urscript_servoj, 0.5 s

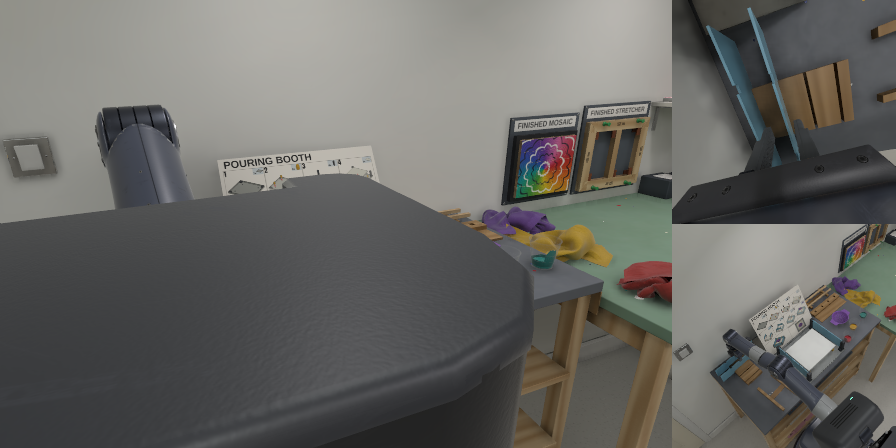R joints -8 69 20 0 87 96, 733 98 119, 6 0 -100, -100 -4 -6, 30. Torso joints 499. Base. Camera -237 -17 443, 89 -31 -34, -34 -94 -4
servoj([-0.1453, 1.2070, 0.3567, -0.0069, 1.5213, 1.6760])
rq_move(185)
set_torso([0.499])
set_base([0.000, 0.000, 0.0000])

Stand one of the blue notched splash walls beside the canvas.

servoj([-0.1462, 1.2251, 0.3774, -0.0066, 1.4812, 1.6868])
